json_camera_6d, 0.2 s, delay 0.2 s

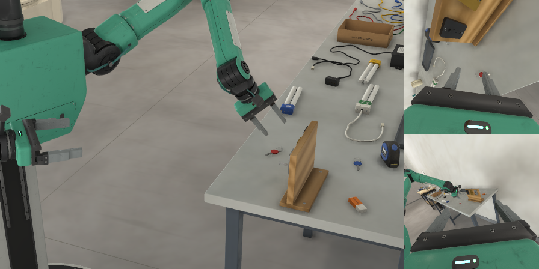R -290 6 1456, 92 -11 39, 38 54 -75, 110. L 206 -28 1919, 58 67 46, -80 58 17, 53. Base. Camera 1825, 1 -89 -46
{"right": {"position": [-0.290, 0.006, 1.456], "rotation": [0.124, -0.835, -0.536, 0.381, 0.538, -0.752], "gripper": 0.110}, "left": {"position": [0.206, -0.028, 1.919], "rotation": [0.150, 0.470, -0.870, -0.799, 0.576, 0.174], "gripper": 0.053}, "base": [0.000, 0.000, 0.000]}

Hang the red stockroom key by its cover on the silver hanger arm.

{"right": {"position": [-0.290, 0.007, 1.456], "rotation": [0.122, -0.835, -0.537, 0.381, 0.539, -0.751], "gripper": 0.110}, "left": {"position": [0.209, -0.020, 1.936], "rotation": [0.560, 0.184, -0.808, -0.622, 0.737, -0.264], "gripper": 0.062}, "base": [0.000, 0.000, 0.000]}
